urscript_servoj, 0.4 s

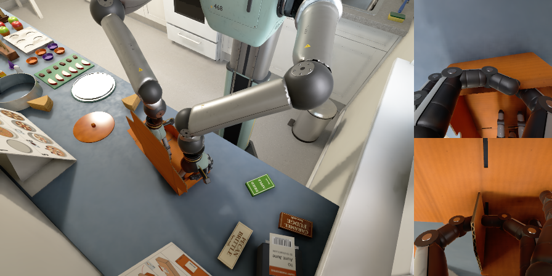R joints 83 12 -118 86 -65 -15 85, 524 -84 885, 14 -12 -98, 18 98 -10, 0, tips 0 -11 128, 23 82 142, 0 5 129, -23 77 145. L joints 88 23 -118 85 -64 2 -55, 531 149 919, -5 2 -100, 89 -46 -5, 80, tips 0 49 144, 23 22 98, 0 -48 146, -23 -76 144. Torso joints 875. Base. Camera 817 382 1672, -48 -32 -81, -59 81 3
servoj([1.4464, 0.2085, -2.0555, 1.4963, -1.1351, -0.2595, 1.4876]) # right
rq_move(255) # right
set_thumb([0.000, -0.011, 0.128]) # right
set_index([0.023, 0.082, 0.142]) # right
set_middle([0.000, 0.005, 0.129]) # right
set_ring([-0.023, 0.077, 0.145]) # right
servoj([1.5370, 0.4015, -2.0562, 1.4883, -1.1086, 0.0429, -0.9514]) # left
rq_move(94) # left
set_thumb([0.000, 0.049, 0.144]) # left
set_index([0.023, 0.022, 0.098]) # left
set_middle([0.000, -0.048, 0.146]) # left
set_ring([-0.023, -0.076, 0.144]) # left
set_torso([0.875])
set_base([0.000, 0.000, 0.0000])

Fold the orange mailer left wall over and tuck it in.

servoj([1.4238, 0.1493, -2.0803, 1.4308, -1.1749, -0.2546, 1.5006]) # right
set_thumb([0.000, 0.007, 0.115]) # right
set_index([0.023, 0.078, 0.145]) # right
set_middle([0.000, -0.023, 0.106]) # right
set_ring([-0.023, 0.078, 0.145]) # right
servoj([1.5274, 0.4196, -2.0393, 1.4910, -1.1143, 0.0301, -0.8737]) # left
rq_move(95) # left
set_thumb([0.000, 0.048, 0.145]) # left
set_middle([0.000, -0.049, 0.146]) # left
set_ring([-0.023, -0.073, 0.146]) # left
set_torso([0.874])
